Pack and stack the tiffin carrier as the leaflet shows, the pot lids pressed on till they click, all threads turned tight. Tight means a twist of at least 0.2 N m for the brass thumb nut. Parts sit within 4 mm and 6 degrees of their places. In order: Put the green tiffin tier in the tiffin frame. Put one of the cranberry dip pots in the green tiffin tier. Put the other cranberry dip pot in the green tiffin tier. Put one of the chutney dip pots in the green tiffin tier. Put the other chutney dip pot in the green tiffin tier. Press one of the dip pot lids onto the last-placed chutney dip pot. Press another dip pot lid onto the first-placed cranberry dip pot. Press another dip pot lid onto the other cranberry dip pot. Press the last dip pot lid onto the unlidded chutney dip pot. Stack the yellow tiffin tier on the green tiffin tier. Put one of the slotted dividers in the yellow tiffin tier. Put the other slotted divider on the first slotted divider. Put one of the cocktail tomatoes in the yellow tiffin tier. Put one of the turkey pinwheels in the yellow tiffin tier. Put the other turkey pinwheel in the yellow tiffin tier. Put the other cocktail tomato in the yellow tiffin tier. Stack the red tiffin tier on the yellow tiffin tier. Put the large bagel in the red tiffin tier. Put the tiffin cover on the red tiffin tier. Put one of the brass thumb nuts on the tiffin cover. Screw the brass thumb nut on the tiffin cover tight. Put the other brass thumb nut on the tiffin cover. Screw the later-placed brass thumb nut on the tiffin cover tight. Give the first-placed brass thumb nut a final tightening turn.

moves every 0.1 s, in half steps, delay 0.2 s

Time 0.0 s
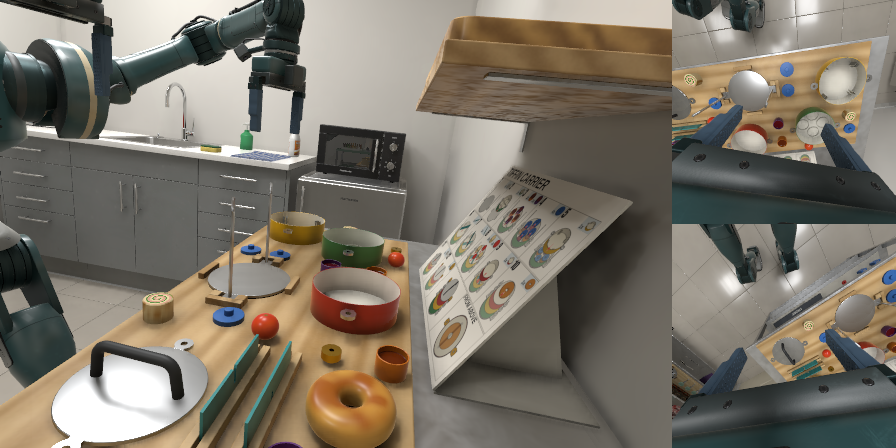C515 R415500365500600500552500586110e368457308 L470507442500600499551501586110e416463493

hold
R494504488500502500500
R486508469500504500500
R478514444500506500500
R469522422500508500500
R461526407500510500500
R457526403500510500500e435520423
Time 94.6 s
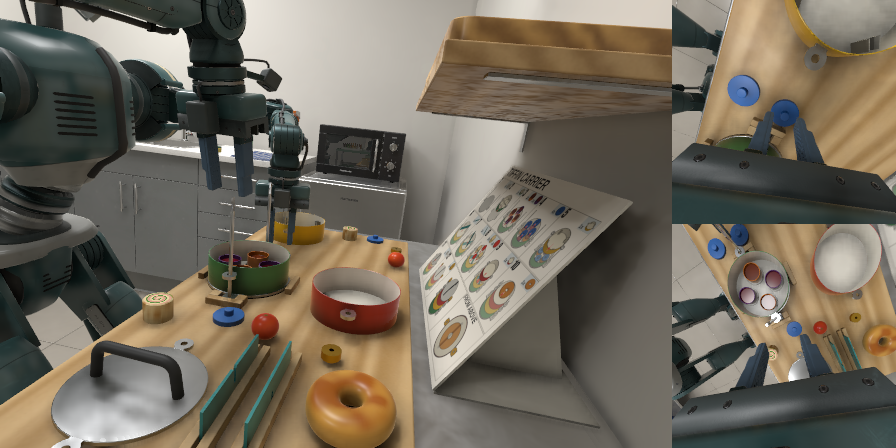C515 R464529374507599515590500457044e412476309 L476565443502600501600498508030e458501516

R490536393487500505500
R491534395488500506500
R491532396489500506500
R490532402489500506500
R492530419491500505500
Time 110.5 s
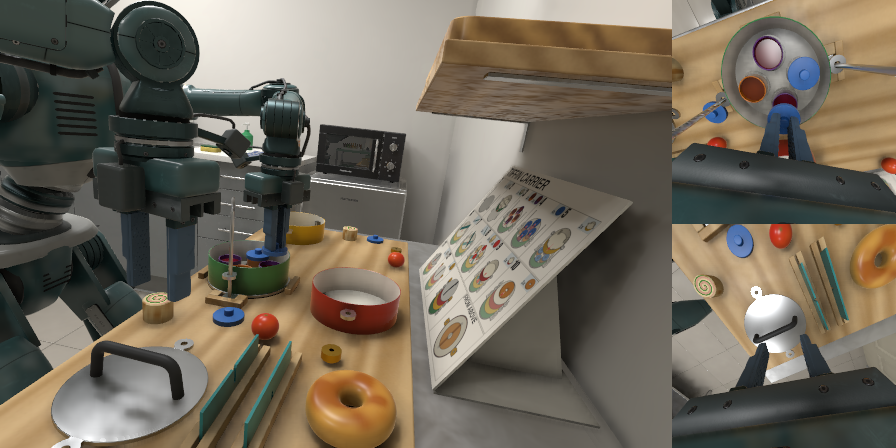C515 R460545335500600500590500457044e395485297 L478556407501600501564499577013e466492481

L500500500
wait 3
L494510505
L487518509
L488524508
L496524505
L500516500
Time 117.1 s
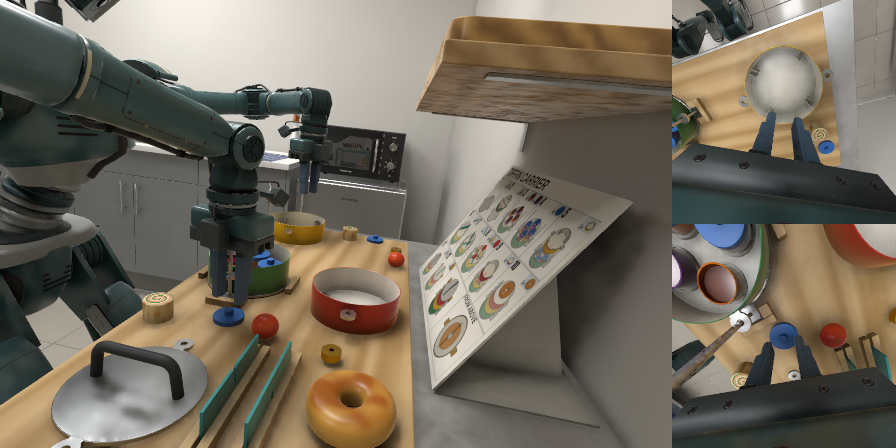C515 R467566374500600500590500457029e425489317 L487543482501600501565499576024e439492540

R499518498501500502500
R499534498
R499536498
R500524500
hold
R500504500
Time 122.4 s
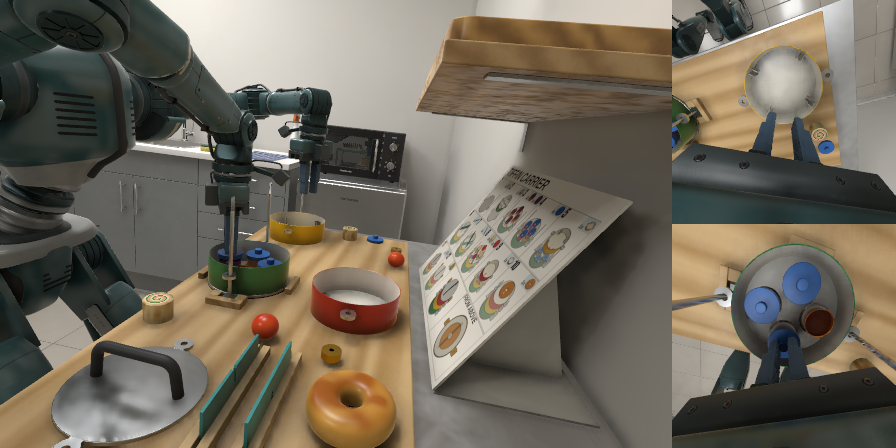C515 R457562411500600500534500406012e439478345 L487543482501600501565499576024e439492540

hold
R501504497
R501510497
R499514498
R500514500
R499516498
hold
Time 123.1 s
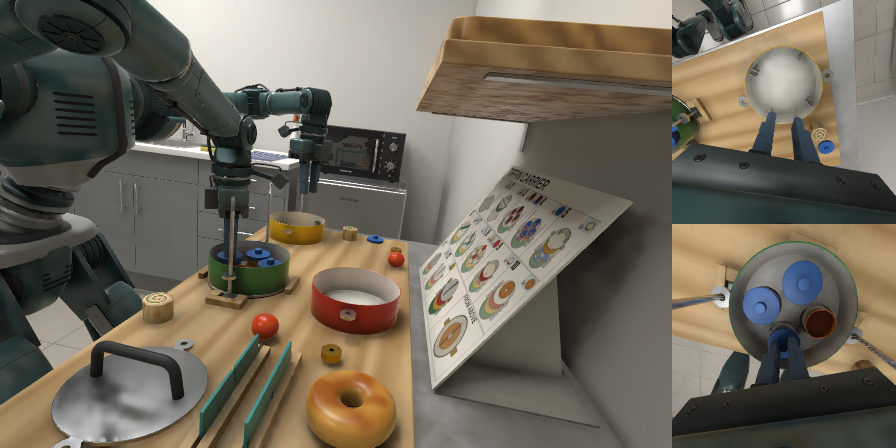C515 R457563411501600501534501406012e439479344 L487543482501600501565499576024e439492540

hold
R501500497
R501486497
R500470500
R496462500
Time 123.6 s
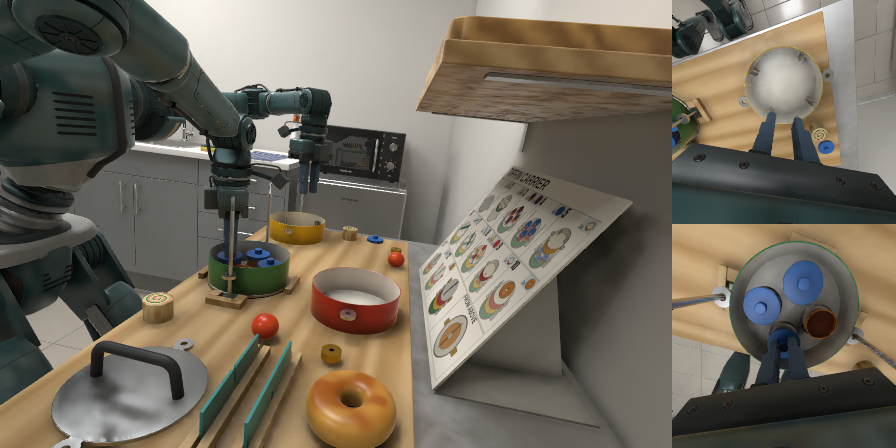C515 R457563411500600501534500406012e439478344 L487543482501600501565499576024e439492540

R492474497e492480497
R490490498
R492500497
hold
R500500500
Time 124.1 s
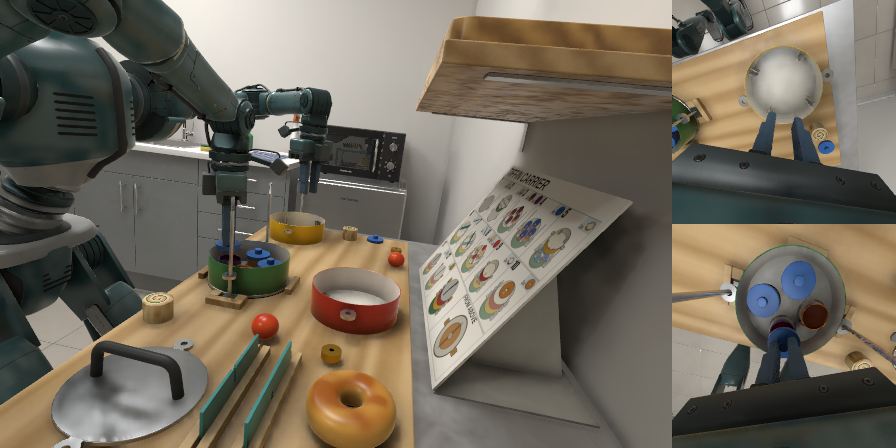C515 R456557410500600500534500406012e437475343 L487543482501600501565499576024e439492540

hold
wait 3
R506510503
R512522505
R509526504
R503524501
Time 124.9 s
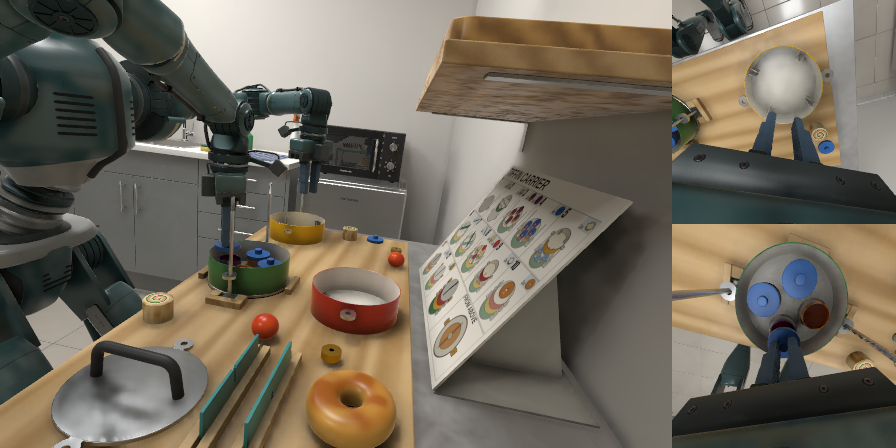C515 R457559411500600500534500406012e438476344 L487543482501600501565499576024e439492540

R502514499
R500506500
hold
hold
R500506500
R500510500
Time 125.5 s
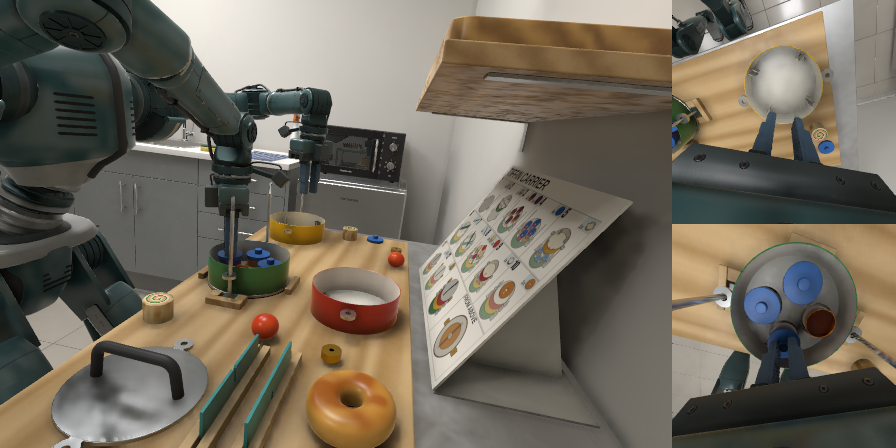C515 R457563411500600500534500406012e439478345 L487543482501600501565499576024e439492540

R500514500
R497516499
hold
R497516499
hold
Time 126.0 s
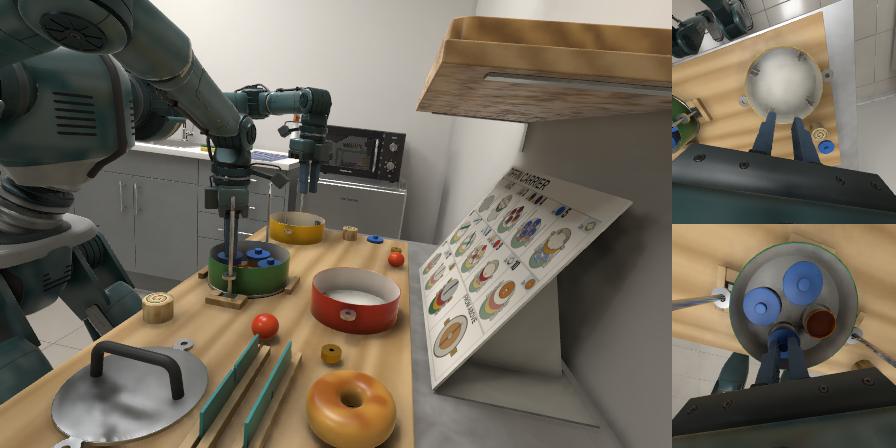C515 R457563411502600499534499406012e439478345 L486543482501600501565499576024e439492540

hold
R497500499
R497486499
R500468500
R498462501
R495474498
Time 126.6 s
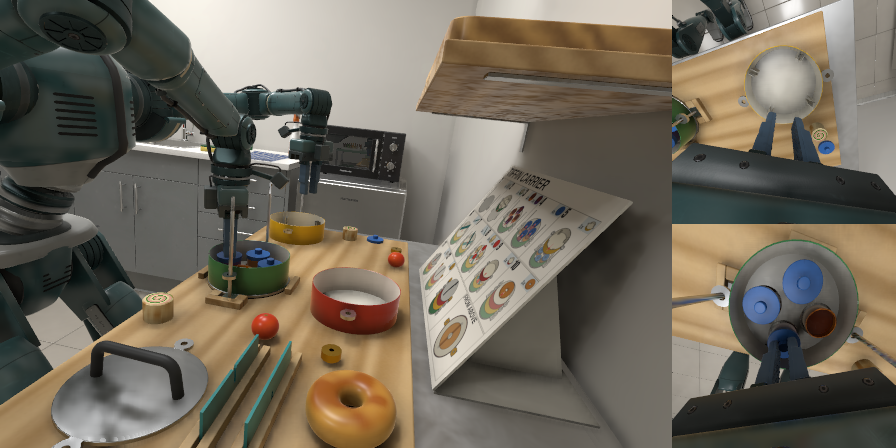C515 R457562411500600500534500406012e439477344 L487543482501600501565499576024e439492540

R489492497
hold
hold
hold
hold
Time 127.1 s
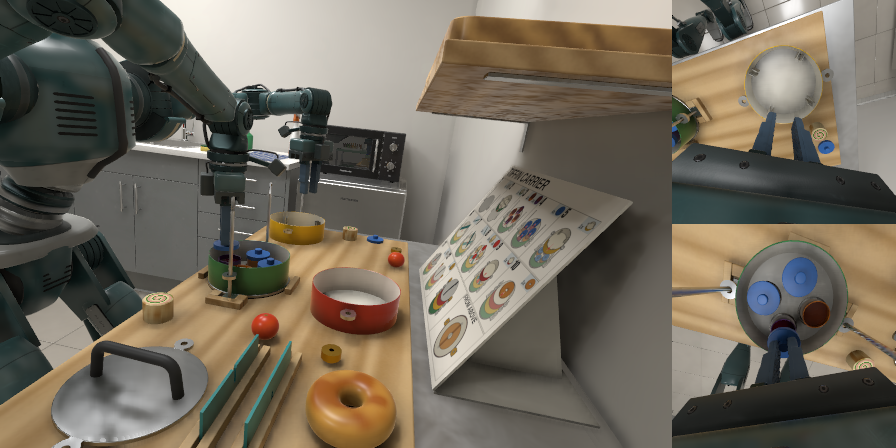C515 R456558410500600500534500406012e437475343 L487543482501600501565499576024e439492540

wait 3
R507510501
R513520503
R511524503
R504522503
R500514500
hold
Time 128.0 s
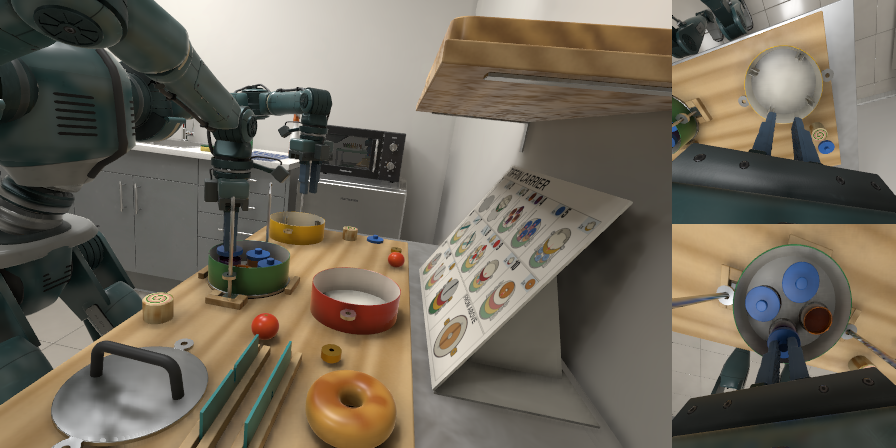C515 R457561411500600500534500406012e439478344 L487543482501600501565499576024e439492540

hold
hold
R500504500
R500510500
R500514500
R500512500
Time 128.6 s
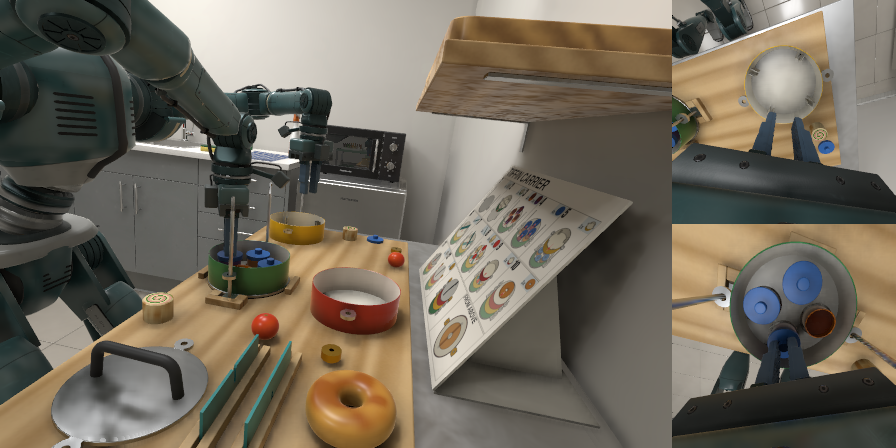C515 R457563411500600500534500406012e439479345 L487543482501600501565499576024e439492540

R500508500
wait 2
R500512500
R500516500
R500520500
R500524500
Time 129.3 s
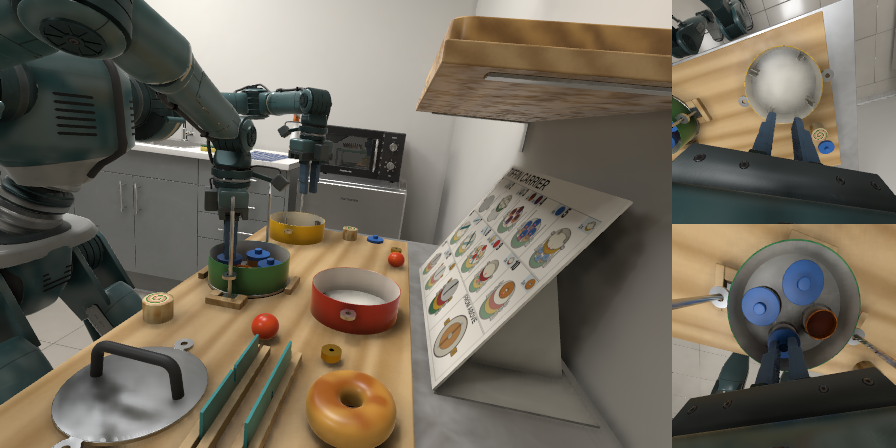C515 R457564411501600500534500406012e439479345 L486543482501600501565499576024e439492540

hold
R502520499
R500512500
R500502500
R500496500
R500492500e497488504
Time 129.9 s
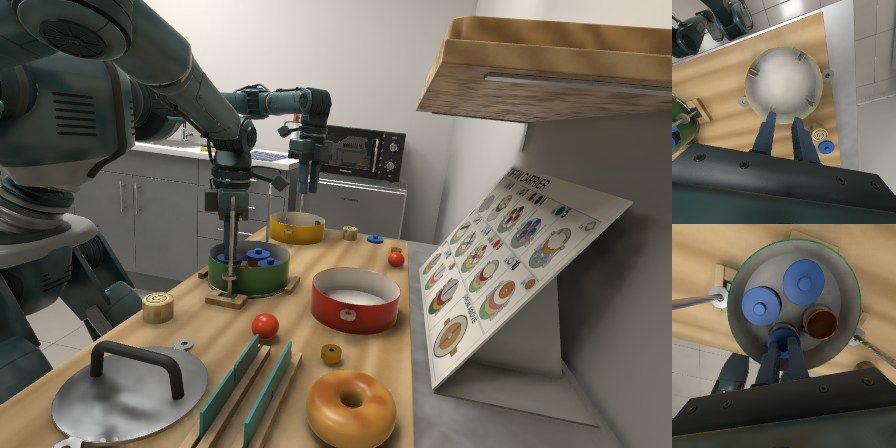C515 R457564411500600500534500406012e439479345 L487543482501600501565499576024e439492540

R500492500
hold
hold
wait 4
R500504500 L518508504500502500506
R500508500500500500511 L540516508500506500500
